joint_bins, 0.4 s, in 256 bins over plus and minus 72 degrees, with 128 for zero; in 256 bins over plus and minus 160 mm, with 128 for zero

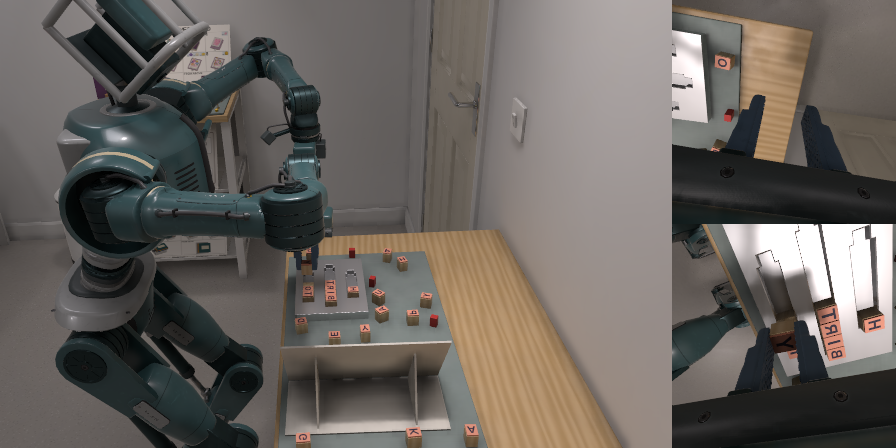R joints 97 25 -102 118 -88 80 8, 345 -49 86, 0 -1 -100, 100 -10 0, 21. L joints 112 50 -105 127 -78 83 -111, 353 175 154, 1 0 -100, 8 100 0, 36. Torso joints 343. Base. Camera 373 -1108 751, 3 88 -48, 100 -5 -3

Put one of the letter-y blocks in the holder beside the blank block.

126 125 127 126 126 127 123 0 128 128 128 128 128 128 128 83 128 128 128 128
